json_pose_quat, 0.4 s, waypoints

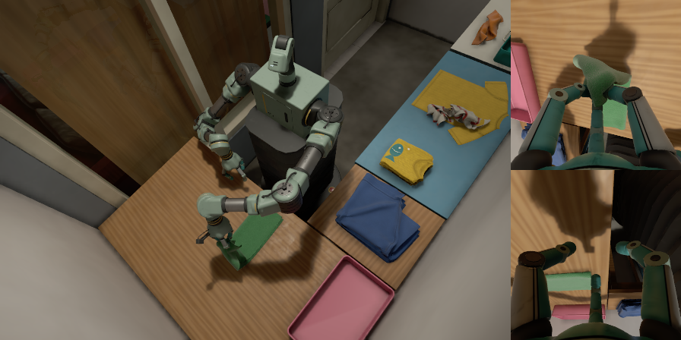R 356 -69 859, 2 26 -96, -82 55 13, 67, tips 0 -42 147, 36 21 147, -36 21 147. L 639 162 988, 21 26 -94, 51 -85 -12, 2, tips 0 11 147, 4 -7 142, -8 -1 146. Base. Camera 653 606 2204, -24 -41 -88, -67 73 -16
{"right": {"position": [0.356, -0.069, 0.859], "rotation": [0.072, -0.460, 0.878, 0.111], "gripper": 0.067, "thumb": [0.000, -0.042, 0.147], "index": [0.036, 0.021, 0.147], "middle": [-0.036, 0.021, 0.147]}, "left": {"position": [0.639, 0.162, 0.988], "rotation": [0.100, -0.953, -0.253, -0.137], "gripper": 0.002, "thumb": [0.000, 0.011, 0.147], "index": [0.004, -0.007, 0.142], "middle": [-0.008, -0.001, 0.146]}, "base": [0.000, 0.000, 0.000]}

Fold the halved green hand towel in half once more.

{"right": {"position": [0.355, -0.069, 0.859], "rotation": [0.073, -0.461, 0.878, 0.111]}, "left": {"position": [0.638, 0.163, 0.989], "rotation": [0.099, -0.952, -0.253, -0.139], "gripper": 0.028, "thumb": [0.000, -0.018, 0.128], "index": [-0.017, 0.010, 0.122], "middle": [0.026, 0.015, 0.116]}, "base": [0.079, 0.001, 0.000]}
